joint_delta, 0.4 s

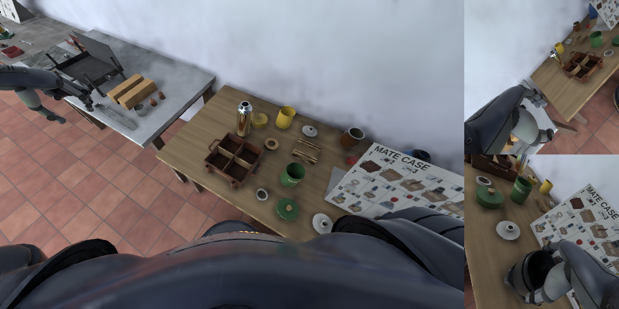R joints -51 -2 73 113 81 -74 -67, 50 -507 94, 1 0 -100, 100 -2 1, 83, tips 15 -3 124, 24 95 125, 6 95 126, -10 41 58, -21 40 53. L joints 54 85 -36 104 110 -77 -31, 456 389 402, 0 0 -100, -64 77 0, 53, tips 15 -13 125, 24 -80 126, 7 -81 126, -10 -40 66, -22 -39 59. Torso joints 746. Base. Head -5 60. Camera 117 -6 703, 50 -4 -87, -9 -100 0

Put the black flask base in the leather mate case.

R478542537627536421592485t501532500i498480501m500484499r499501498l500501499 L499499499500499501500501t500500500i500500500m500500500r500500500l500500500 T501 B500500500
